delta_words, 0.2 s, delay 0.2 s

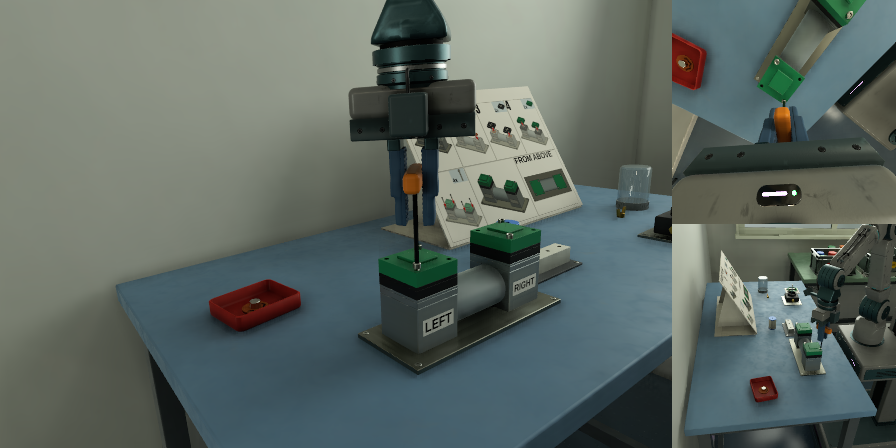R 71 115 448, 1 100 0, 97 -1 -26, 15. Base. Camera 275, -2 26 96, 100 6 0

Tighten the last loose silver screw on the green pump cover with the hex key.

R up 7 ccw 23 close 15 B500500500
